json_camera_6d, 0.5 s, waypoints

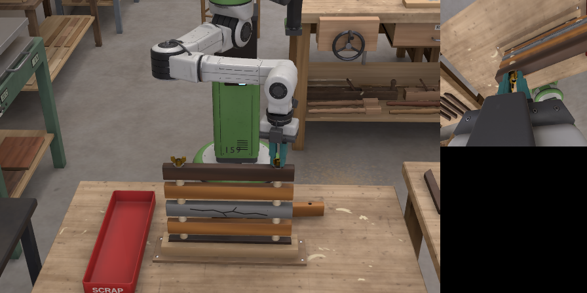R 156 35 1633, 2 85 53, -95 -14 27, 16. Base. Camera 1967, -2 -85 -53
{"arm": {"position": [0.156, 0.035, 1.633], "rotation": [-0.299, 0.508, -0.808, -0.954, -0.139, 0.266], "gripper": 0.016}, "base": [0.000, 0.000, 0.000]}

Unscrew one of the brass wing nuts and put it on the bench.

{"arm": {"position": [0.156, 0.034, 1.632], "rotation": [0.703, 0.361, -0.613, -0.711, 0.384, -0.589], "gripper": 0.000}, "base": [0.000, 0.000, 0.000]}
